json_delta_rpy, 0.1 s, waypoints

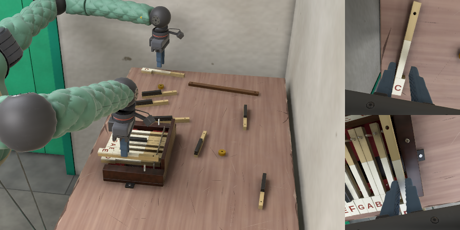R 581 -41 97, -1 0 -100, 0 -100 0, 11. L 581 671 54, 0 0 -100, -16 -99 0, 25. Base. Camera 892 -1284 1024, -11 84 -53, 99 13 1

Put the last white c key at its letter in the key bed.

{"right": {"position": {"x": 0.0, "y": 0.0, "z": -18.0}, "grip": 0.06}, "left": {"position": {"x": 2.0, "y": 0.3, "z": -24.0}, "rotation": {"roll": 0.1, "pitch": 0.3, "yaw": 0.3}}, "base": {"forward": 0.5, "left": 0.2, "turn_left": 0.0}}
